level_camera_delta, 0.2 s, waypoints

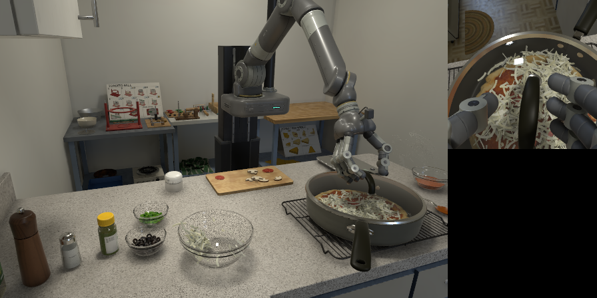R 406 342 800, 19 80 -57, -98 15 -13, 56, tips 0 -41 176, 30 37 178, 0 39 178, -30 47 177. Base. Camera 1415, 0 33 94, 100 0 0

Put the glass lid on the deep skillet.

R493439519500500500499t500500500i500500500m500500500r500493501 B500500499
